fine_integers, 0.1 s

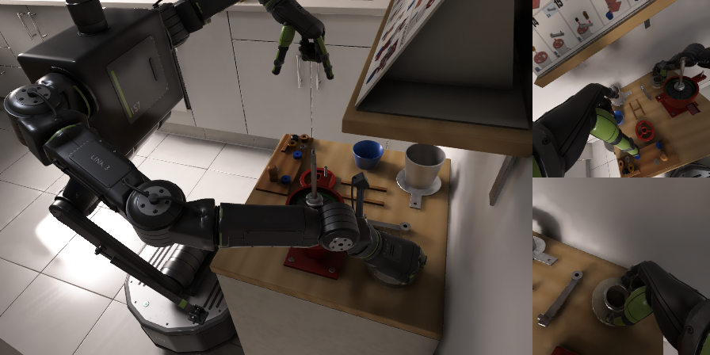R 713 -114 31, 0 38 -93, 100 1 1, 49, tips 16 2 124, 15 90 125, 6 44 75, -10 40 66, -21 39 60. L 461 87 323, 0 -18 -98, -100 0 0, 72, tips 15 12 123, 15 -106 123, 6 -43 74, -10 -40 66, -21 -39 59. Base. Camera 687 -588 686, -34 66 -68, 92 37 -10
71263,-11357,3052,-20011,-20184,-4012,4937,1563,246,12430,1547,8995,12517,619,4370,7484,-983,4021,6647,-2145,3869,5997,46134,8681,32313,21293,-21226,1933,7196,1458,1229,12294,1482,-10590,12339,645,-4344,7411,-965,-3992,6602,-2123,-3912,5919,0,0,0

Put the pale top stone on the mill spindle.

71251,-11404,2927,-20029,-20196,-4000,4678,1475,599,12430,1499,8697,12516,621,4377,7486,-988,4027,6699,-2073,3865,5968,46130,8697,32314,21294,-21230,1936,7199,1465,1310,12299,1480,-10693,12325,647,-4372,7336,-966,-3987,6540,-2101,-3922,5921,-7,11,-1
